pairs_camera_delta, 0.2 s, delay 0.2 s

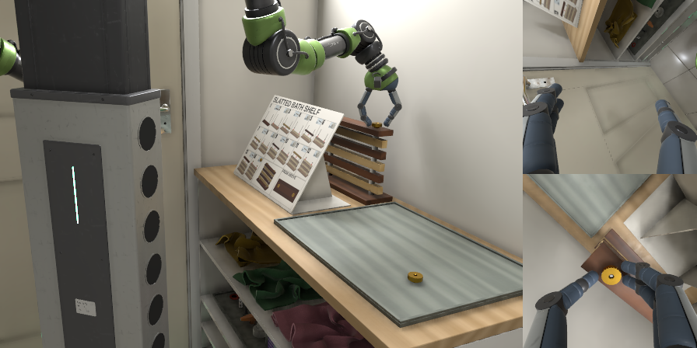R 328 -150 1396, -1 96 28, -97 -8 25, 32, tips 0 -25 145, 12 24 146, -12 25 147. L -416 -38 1384, 33 43 84, -30 89 -34, 126, tips 0 75 145, 12 -74 147, -12 -74 147. Base. Camera 475, 2 -96 -28

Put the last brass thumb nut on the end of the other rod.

R: position x=-6 y=-8 z=-70 rotation rx=+0.3 ry=+4.5 rz=+1.5 grip=+1 thumb thumb_x=+0 thumb_y=-1 thumb_z=+0 index index_x=+0 index_y=+1 index_z=+0 middle middle_x=+0 middle_y=+0 middle_z=+0 | L: position x=+0 y=+0 z=+0 thumb thumb_x=+0 thumb_y=+0 thumb_z=+0 index index_x=+0 index_y=+0 index_z=+0 middle middle_x=+0 middle_y=+0 middle_z=+0 | base forward=+0 left=+0 turn_left=+0.0
